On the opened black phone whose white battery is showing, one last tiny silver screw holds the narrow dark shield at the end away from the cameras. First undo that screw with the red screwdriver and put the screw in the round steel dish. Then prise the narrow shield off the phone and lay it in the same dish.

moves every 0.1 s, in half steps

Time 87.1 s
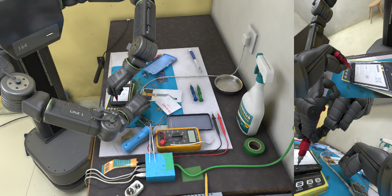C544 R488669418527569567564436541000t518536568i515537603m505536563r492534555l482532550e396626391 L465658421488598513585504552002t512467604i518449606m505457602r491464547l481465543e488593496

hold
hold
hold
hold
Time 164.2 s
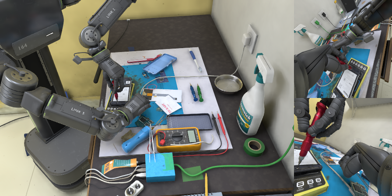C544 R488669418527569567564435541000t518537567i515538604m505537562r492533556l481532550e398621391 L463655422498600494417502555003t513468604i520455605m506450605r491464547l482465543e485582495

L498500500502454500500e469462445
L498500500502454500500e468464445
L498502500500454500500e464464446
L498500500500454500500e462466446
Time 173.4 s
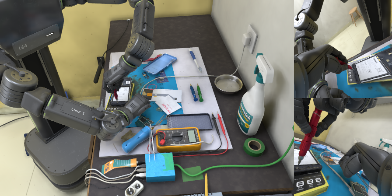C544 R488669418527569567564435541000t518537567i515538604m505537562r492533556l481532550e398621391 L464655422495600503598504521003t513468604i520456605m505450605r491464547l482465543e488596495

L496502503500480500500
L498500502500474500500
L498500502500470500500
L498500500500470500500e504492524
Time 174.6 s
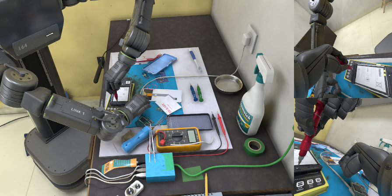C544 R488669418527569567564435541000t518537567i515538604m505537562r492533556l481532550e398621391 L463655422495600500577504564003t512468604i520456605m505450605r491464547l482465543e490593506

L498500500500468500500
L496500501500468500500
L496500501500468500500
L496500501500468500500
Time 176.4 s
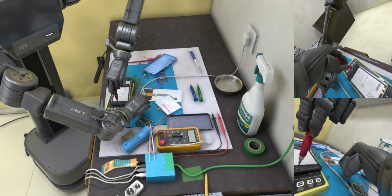C544 R488669418527569567564435541000t518537567i515538604m505537562r492533556l481532550e398621391 L463655422495600498539504592003t512468604i520456605m505450605r491464547l482465543e488582510

L496500499500468500500e498490500
L496500499500468500500e498492498
L496502499500466500500e500500500
L496502499500466500500e502510502
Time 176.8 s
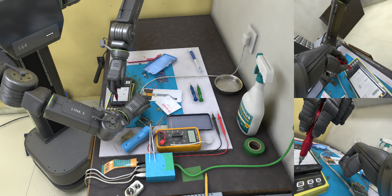C544 R488669418527569567564435541000t518537567i515538604m505537562r492533556l481532550e398622391 L463655422496600497524504597003t512468604i520456605m505450605r491464547l482465543e488580511

L496500499500466500500
L496500501500466500500
L498500500500466500500
L498502500500466500500
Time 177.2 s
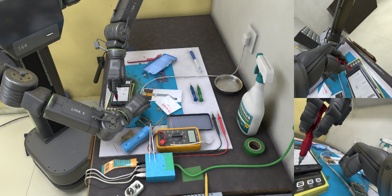C544 R488669418527569567564435541000t518537567i515538604m505537562r492533556l481532550e398621391 L463655422496600497506504600003t512468604i520456605m505450605r491464547l482465543e488582512

L498500498500464500500
L498500498500464500500
L498500498500464500500
L498500498500466498500
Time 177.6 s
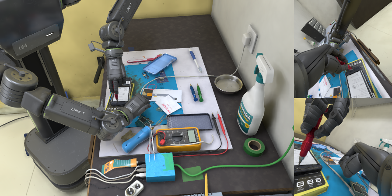C544 R488669418527569567564435541000t518537567i515538604m505537562r492533556l481532550e398621391 L463655422497600496484504599003t512468604i520456605m505450605r491464547l482465543e489585511

L498500500500466500500
L498500500500466500500
L498500500500466500500
L496502499500464500500
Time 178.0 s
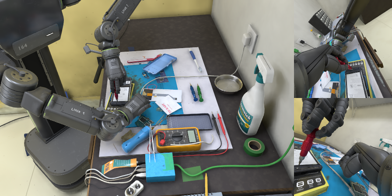C544 R488669418527569567564435541000t518537567i515538604m505537562r492533556l481532550e398621391 L463655422498600495466504594003t512468604i520456605m505450605r491464547l482465543e489587510

L496500499500464500500
L498500498500462498500
L498500500502462500500e496498468
L498502500502460500500
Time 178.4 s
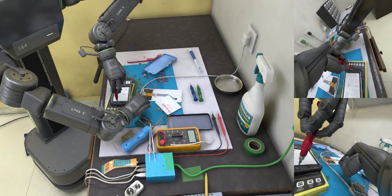C544 R488669418527569567564435541000t518537567i515538604m505537562r492533556l481532550e398621391 L463655422499600495448504585003t512468604i520456605m505450605r491464547l482465543e489588506

L498500500500460500500e490488459
L498500498500458498500
L498500498500458498500e485478450
L498502498500456500500e482474448
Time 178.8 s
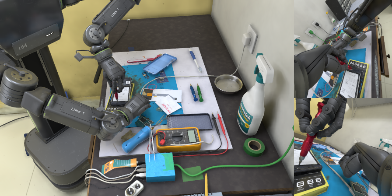C544 R488669418527569567564435541000t518537567i515538604m505537562r492533556l481532550e398621391 L463655421500600495430504571003t512468604i520456605m505450605r491464547l482465543e487586499

L498500500500456500500e476462445
L498500500502454500500e473460444
L498500500502454500500e469460443
L498500500502454500500e467462443
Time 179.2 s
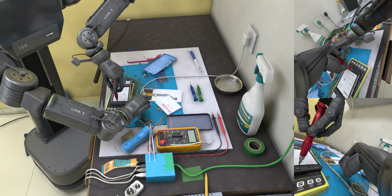C544 R487669418527569567564435541000t518537567i515538604m505537562r492533556l481532550e398621391 L463655421501600495415503552003t512468604i520456605m505450605r491464547l482465543e484580491

L498500500500454500500e466464445
L500500500500454498500e464464448
L498502500500454500500e460466446
L500500500500454500500e458468449
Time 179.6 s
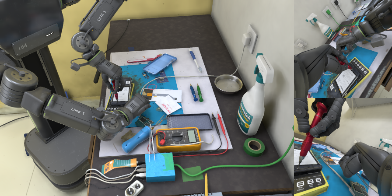C544 R487669418527569567564435541000t518537567i515538604m505537562r492533556l481532550e398622391 L463655421502600495404504529003t512468604i520456605m505450605r491464547l482465543e478574483

L498500500502454500500e458470451
L500500500502454500500e457472453
L500500500500454500500e458474457
L500500500500454500500e456476457
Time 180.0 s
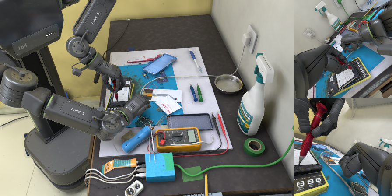C544 R487669418527569567564435541000t518537567i515538604m505537562r492533556l481532550e398622391 L463655421503600497400503504003t512468604i520456605m505450605r491464547l482465543e471569476

L498500500500454500500e456478459
L498500500500454500500e454480460
L498502500500454500500e456484461
L500500500500454500500e457486463
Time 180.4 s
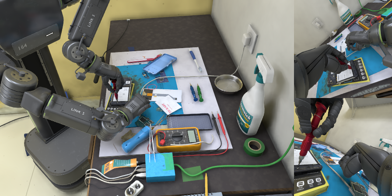C544 R487669418527569567564435541000t518537567i515538604m505537562r492533556l481532550e398621391 L463655421504600497402503479003t512468604i520456605m505450605r491464547l482465543e464565470

L500500500500454500500e459490467
L500500500500454500500
L500500500500456500500t501485494i500502499m500513493
L500500500500468500500
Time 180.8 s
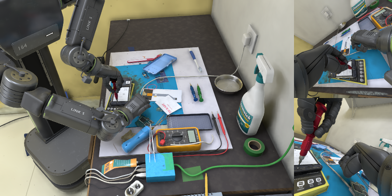C544 R487669418527569567564435541000t518537567i515538604m505537562r492533556l481532550e398621391 L464655421505600498411503455003t513468604i520456605m505450605r491464547l482465543e459564465

hold
L498500502i499501500m498512494
hold
hold
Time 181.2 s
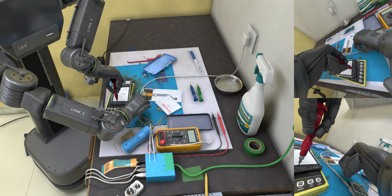C544 R487669418527569567564435541000t518537567i515538604m505537562r492533556l481532550e398621391 L464655421505600499414503448003t513468604i520456605m506450605r491464547l482465543e459565465

hold
L500502500500492500500e492502491
L500500500500486500500e488502488
L500500500500486500500
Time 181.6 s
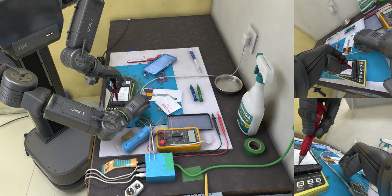C544 R487669418527569567564435541000t518537567i515538604m505537562r492533556l481532550e398621391 L464655421505600499416503446003t513468604i520456605m505450605r491464547l482465543e458565464

hold
hold
hold
L498496502
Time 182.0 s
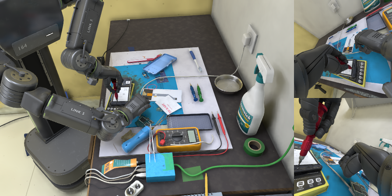C544 R487669418527569567564435541000t518537567i515538604m505537562r492533556l481532550e398621391 L464655421505600499418503443003t513468604i520455605m505450605r491464547l482465543e457565463

L498492502500502500500
L498488502500512500500
L498488502500526500500
L498490502500550500500
